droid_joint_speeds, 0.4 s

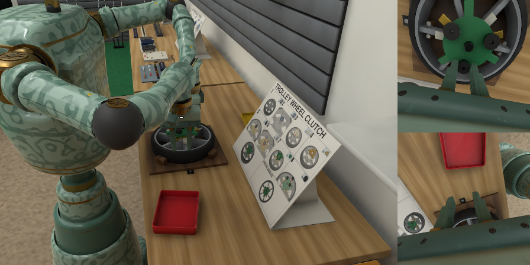R joints 90 36 -92 115 -129 105 129, 400 -121 161, 0 1 -100, -99 -13 0, 33. L joints 107 28 -125 111 109 -70 114, 409 132 104, 0 0 -100, -27 96 0, 22. Torso joints 386. Base. Camera 501 -909 679, -5 86 -51, 100 6 -1

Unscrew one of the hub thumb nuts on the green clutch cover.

[0.00, 0.00, 0.00, 0.00, 0.00, 0.00, 0.00, 0.70, 0.15, -0.10, -0.20, -0.01, 0.05, 0.22, 1.67, 0.66, 0.000, 0.000, 0.000, 0.000]
